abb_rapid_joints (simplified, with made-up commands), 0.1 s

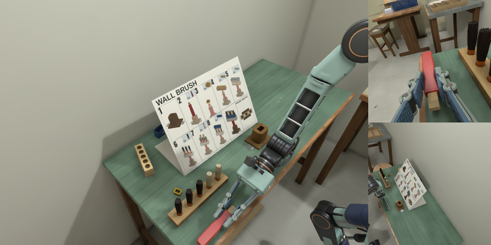R joints 7 48 22 124 99 49 5, 427 338 49, 11 91 -40, 99 -10 3, 24. Torso joints 274. Base. Camera 278 644 751, 50 -53 -69, -76 -65 -5
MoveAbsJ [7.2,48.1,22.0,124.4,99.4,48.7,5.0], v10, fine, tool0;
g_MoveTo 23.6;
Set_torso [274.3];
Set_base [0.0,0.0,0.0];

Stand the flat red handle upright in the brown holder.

MoveAbsJ [7.2,40.7,21.4,127.0,96.2,45.9,6.9], v300, fine, tool0;
g_MoveTo 13.6;
